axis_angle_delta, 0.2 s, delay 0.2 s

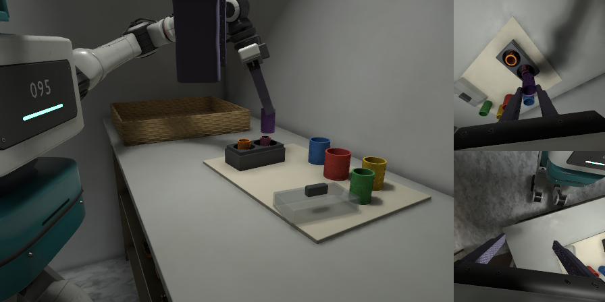R 399 -187 1084, 0 0 -100, 0 100 0, 128. L 509 396 933, 35 -1 -94, 4 100 1, 37. Base. Camera 420 -449 1094, -2 95 -31, 100 2 -1

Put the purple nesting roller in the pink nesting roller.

left position: -0.6 -0.7 -0.6; rotation: -0.68 0.72 -0.15 0.5; gripper: 3.2
base: 0.0 0.0 0.0
